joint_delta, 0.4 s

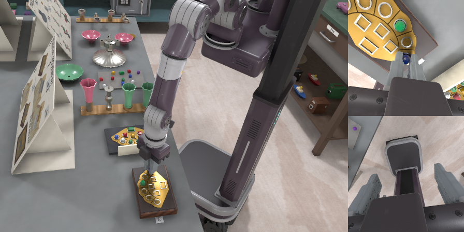R joints -23 6 18 118 0 38 23, 342 -68 334, 0 0 -100, 0 -100 0, 94. L joints 92 55 30 80 -1 15 -11, 46 587 55, 0 1 -100, 99 -17 0, 13. Torso joints 787. Base. Camera -296 1208 906, 32 -68 -66, -84 -52 13

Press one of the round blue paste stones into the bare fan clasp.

R497501499498499501504500 L500522499483500497500487
